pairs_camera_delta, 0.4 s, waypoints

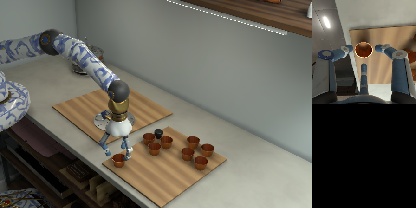R -135 175 1375, -4 86 50, 98 -7 19, 62, tips 0 -39 146, 33 19 147, -34 19 147. Base. Camera 917, 4 -86 -50

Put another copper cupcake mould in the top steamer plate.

position x=-2 y=+25 z=+14 grip=+1 thumb thumb_x=+0 thumb_y=+0 thumb_z=+0 index index_x=+0 index_y=+0 index_z=+0 middle middle_x=+0 middle_y=+0 middle_z=+0 | base forward=+0 left=+0 turn_left=+0.0
